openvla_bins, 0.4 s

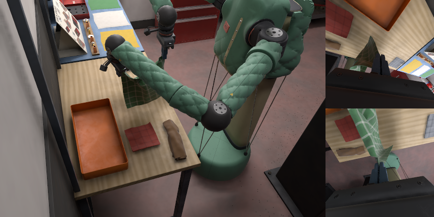R 7 -254 1373, -5 69 72, -33 -69 64, 2. L -209 -168 1360, -7 45 89, -61 -73 32, 2. Base. Camera 2011, 5 -69 -72

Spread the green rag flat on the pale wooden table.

140 143 126 128 129 129 0 129 128 105 96 150 155 0 128 128 128
